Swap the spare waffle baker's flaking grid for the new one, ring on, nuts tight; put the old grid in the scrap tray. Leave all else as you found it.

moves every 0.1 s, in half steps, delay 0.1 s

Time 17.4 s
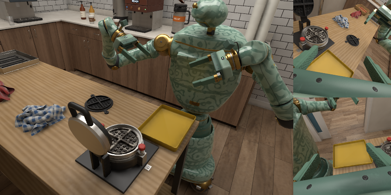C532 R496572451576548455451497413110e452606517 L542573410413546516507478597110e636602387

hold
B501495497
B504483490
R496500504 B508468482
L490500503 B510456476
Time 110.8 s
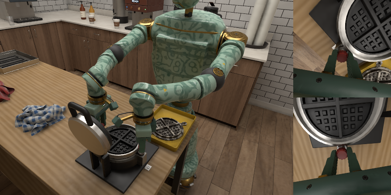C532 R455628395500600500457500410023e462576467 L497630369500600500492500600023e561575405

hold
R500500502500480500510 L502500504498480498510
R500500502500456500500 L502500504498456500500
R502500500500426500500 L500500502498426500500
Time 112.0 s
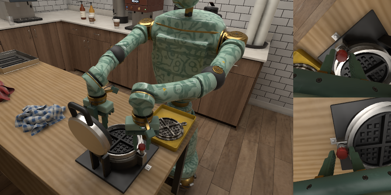C532 R454628395500600500596500473033e463578467 L497630369500600499403500475033e561574405

R502500502500386500500 L502498502500386502500
R500498500500388500500 L502498500500386500500
R500498500500388500500 L502498500500386500500
R500498502500388500500 L500498502500388502500
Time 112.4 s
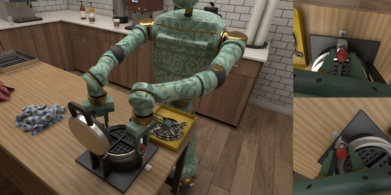C532 R454628395500600500585500553033e463577467 L497630369501600499453500411033e561572404

R500498502500386500500 L500498502500388502500
R502500500500386500500 L502500502500386502500
R502500500500386500500 L502498500500386502500e502490496
R502498500500388500500 L502498500500386502500
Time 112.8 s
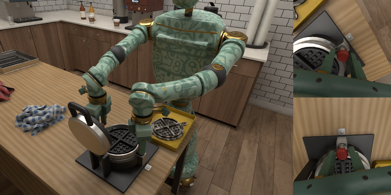C532 R455628395501600500528500596033e463578467 L497630370500600499524499403033e561572404

R500498500500388500500 L500498500500386502500
R500498502500386500500 L500500502500388502500
R500498502500386500500 L500498502500388502500
R500498500500386500500 L502498502500386502500
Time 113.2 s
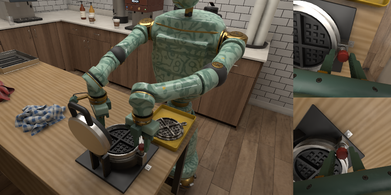C532 R454628395500600500439500579033e464578467 L497630370500600499592500462033e561570404

R502498500500386500500 L502498500500386502500e498486496
R500498500498388500500 L502498500500388502500
R498500502500388498500 L500498502500388502500
R500500502500388498500 L500498502500386502500
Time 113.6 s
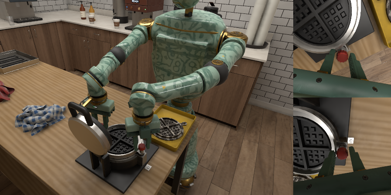C532 R454628395500600500400500509033e464579467 L497630370500600499591500542033e562567403

R502498500500394500500 L500498500500394500500
R500498500500432500500 L500498500500432500500
R502498500500474500500
hold
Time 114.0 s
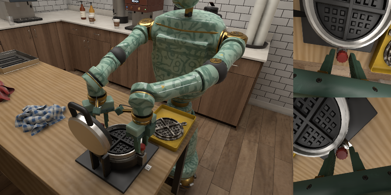C532 R454628395500600500409500458033e464579467 L497630370501600500558500581033e561567404

hold
R500500502500520500467 L502498502500520500467
R500500502500544500500e494496503 L502498502500544500500
R500500502500574500500 L500500500500574500500
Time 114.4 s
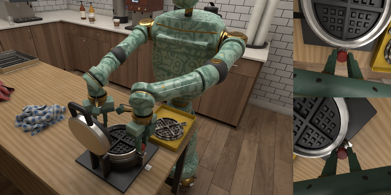C532 R455628395500600500405500467024e464579467 L497630370500600500566500575023e561567403

R500500502500600500500 L500500500500598498500
R500500502500612500500 L500500500500610498500e500502502
R500500502500614502500 L500500500500614498500
R500500502500614502500 L500500500500614498500
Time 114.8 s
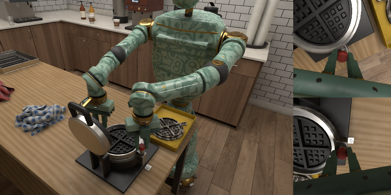C532 R455628395500600500407500538023e464578467 L498630370500600499599500514023e562568403

R500500502500614502500 L500500500500614498500
R500500502500612502500 L498500500500614496500
R500500502500614502500 L498500500500614496500
R500500502500614502500e498494500 L498500500498614498500
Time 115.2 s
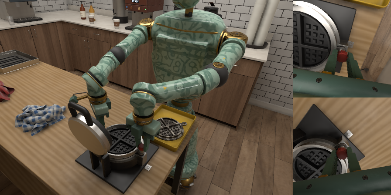C532 R455628395500600500475501597023e463579467 L498630370500600500570500429023e561570404

R500500502500614502500 L498500500498614498500
R500500502500614500500 L496500502498614498500
R500500502500614500500 L496500502498614498500
R500500502500612500500 L496500502498614498500
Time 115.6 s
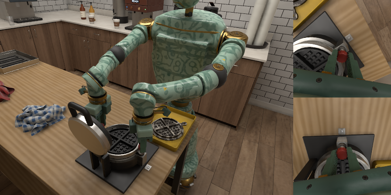C532 R455628395500600499546500589023e463578467 L498630369500600500505500400023e561571404

R500500502500612500500 L496500504500614498500e498500502
R500500502500614500500 L496500504500614498500
R500500500500614500500 L496500504500616498500
R500500500500614500500e500490498 L495500506500614498500
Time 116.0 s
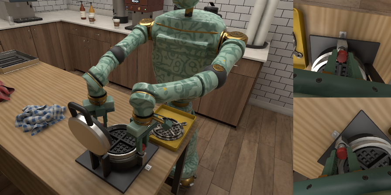C532 R455628395500600500599500515023e463578467 L498630369500600499422500437023e561573404

R500500502500614500500 L497500506502614498500
R500500502500614500500 L497500506502614498500
R500500502500614500500 L497500506502616498500
R500500502500614500500 L497500506502616496500
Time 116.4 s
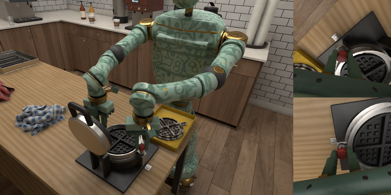C532 R455628395500600500584500446023e462577468 L498630369500600499400500504023e561574404

R500500502500612500500 L499500506500614496500
R500500502500612500500 L499500506500614496500
R500500502500614500500 L499500506500614496500e498498502
R500500502500614500500 L499500506500614496500
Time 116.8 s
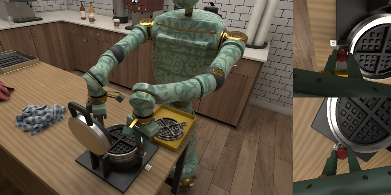C532 R455628395500600500517500401023e462577468 L497630369499600499436500577023e561575405

R500500502500606500500e496494498 L502500504500606496500
R500500502500568500500 L502500504498568498500
L502500504498528498500
hold
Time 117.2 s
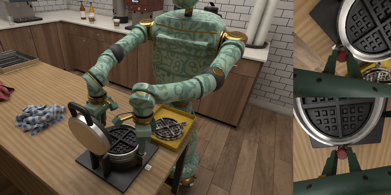C532 R455628395500600500457500410023e461576468 L497630369499600500492500600023e561575405

hold
R500500502500480500510 L502500504498480498510
R500500502500458500500 L502500504498456498500
R502498500500426500500 L502500502498424500500
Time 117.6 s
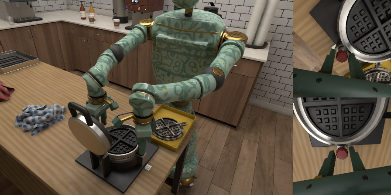C532 R454628395500600500465500406033e461576468 L497630369500600500483500599033e561575405

R502498500500400500500 L500498500500400502500
R502498500500388500500 L500498500500390502500
R500498502500388500500 L500498502498388500500
R500498502500386500500 L500498502498386500500
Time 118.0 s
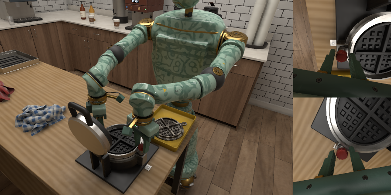C532 R455628395500600500545500411033e462577467 L497630370500600499417501555033e560575405

R500500502500386500500 L500498502500386502500e502490496
R502500500500386500500 L502500500500386502500
R500500500500386500500 L502500500500386502500
R500498500500388500500 L500498502500388502500
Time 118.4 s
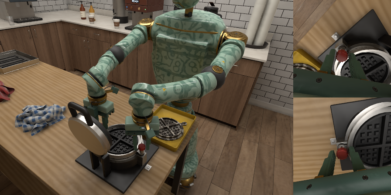C532 R454628395500600500596499473033e463578467 L497631370500600500403500475033e561573405

R500498502500388500500 L500498502498388502500
R502498502500386500500 L502498500498386502500
R502498500500386500500 L502498500500386502500
R502498500500386500500e500494500 L502498500502386502500e498486500
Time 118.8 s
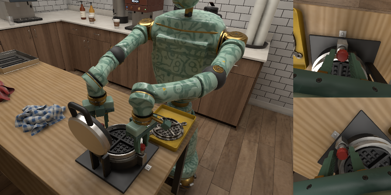C532 R455628395501600500585499553033e463578467 L497630369500600499453499412033e561573404

R500498500500388502500 L500498502500386502500
R500498502500388500500 L502498502500386502500
R502500502500386500500 L502500502500388502500
R500500500500386500500 L500498500500388502500
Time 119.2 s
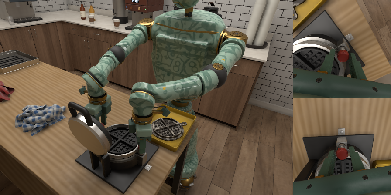C532 R454628395500600500528500596033e463578467 L497630370500600499524499403033e561571404

R500498500500386500500 L500498500500388502500
R502498500500386500500 L500498500500386502500
R502498500500388500500 L502498500500386502500e498488498
R500498500500388500500 L500498502500386502500
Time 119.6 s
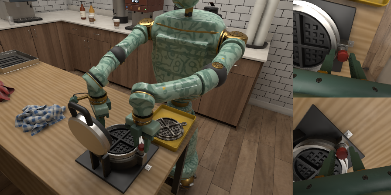C532 R455628395500600500448500585033e464578467 L497630369500600499588499452033e561570404

R500498502500386500500 L502498502500386502500
R500500502500386500500 L500498502500388502500
R500500502500388498500 L502498500500388502500
R500498500500388498500 L500500502500386502500
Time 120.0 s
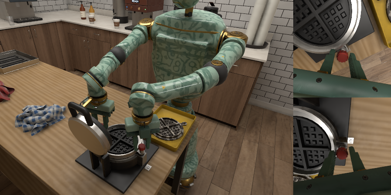C532 R454628395500600500402500519033e464579467 L497630370500600499594500533033e561568404

R500498500500394500500 L502500500500394502500e500488498
R500498500500432500500 L500498502500434502500
R500500502500474500500 L500496500500476500500
L500498502500496500500
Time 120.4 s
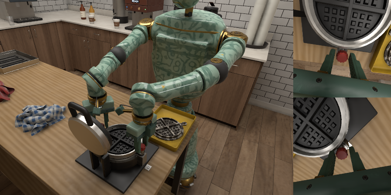C532 R454628395500600500409500459033e464579467 L497630370500600499559500581033e561566403

hold
hold
R502498502500520500467 L502500500500520500467
R502498502500544500500 L502500500500544500500
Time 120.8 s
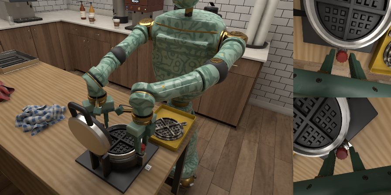C532 R454628395500600500408500460032e464579467 L497630370500600499559500581033e561566404

R500498500500574500500 L502500500500574498500
R500498500500598500500e496494502 L500500500500598498500
R500498500500610502500 L500500500500612498500
R500498500500614502500 L500500500500614498500
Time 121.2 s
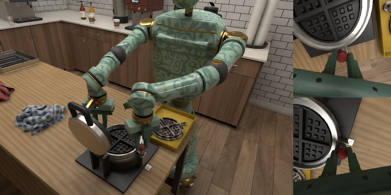C532 R455628395500600500404500528023e464578467 L498630370500600499597500524023e562568403

R500498500500614502500 L500500500500614498500
R500500500500614502500 L500500500500614496500
R500500500500612502500 L498500500500612496500
R500500502500612502500 L498500500500614496500e493500507
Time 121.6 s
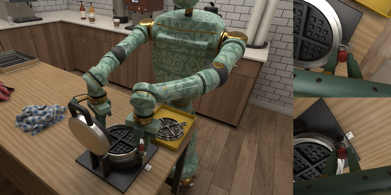C532 R455628395501600500447501585023e464578467 L498630370500600500588500453023e562570403

R500500502500614502500 L498500500498614498500
R500500500500614502500e496494500 L498500500498614498500
R500500500502614502500 L496500502498614498500
R500500502500614500500 L496500502498614498500
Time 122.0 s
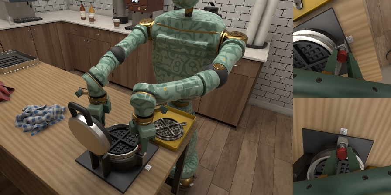C532 R455628395500600500527500596023e463578467 L498630369500600500525500403023e562571403

R500500502500612500500 L496500502498614498500
R500500502500612500500 L496500504498614498500
R500500502500614500500 L496500504498614498500
R500500502500614500500 L496500504500614498500
